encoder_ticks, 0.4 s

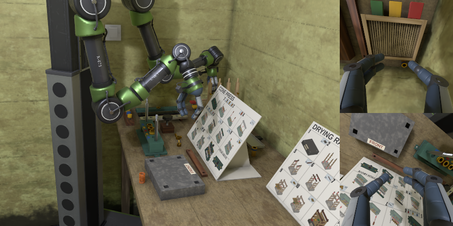R joints -40 2 127 -36 -108 -133, 400 -31 227, -5 1 -100, -90 43 4, 29, tips 0 -24 146, 12 23 146, -12 22 146. L joints 48 16 92 -36 -86 -110, 396 652 136, 12 8 -99, -48 88 1, 51, tips 0 35 145, 12 -34 146, -12 -34 146. Torso joints 700. Base. Camera 635 -1247 700, -23 90 -36, 96 27 5
1598,2073,3489,1641,822,535,29,0,-24,146,12,23,146,-12,22,146,2589,2226,3093,1644,1072,797,51,0,35,145,12,-34,146,-12,-34,146,700,0,0,2048

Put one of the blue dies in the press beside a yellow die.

1599,2071,3491,1641,823,535,30,0,-23,145,12,22,146,-12,22,146,2600,2395,2754,1606,1155,999,52,0,35,145,12,-34,146,-12,-34,146,700,0,0,2048
